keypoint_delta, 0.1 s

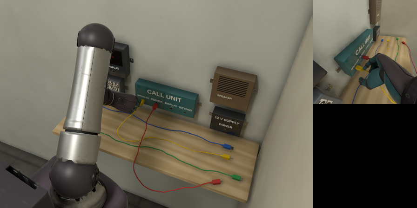R -96 867 964, 16 74 65, 97 2 -26, 16, tips 15 25 124, 15 69 126, 6 44 74, -10 40 66, -21 40 59. Base. Camera 990, 1 67 74, 100 -1 0

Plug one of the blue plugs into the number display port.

R455504501458500497461499515t500500500i500500500m500500499r500500500l499500499
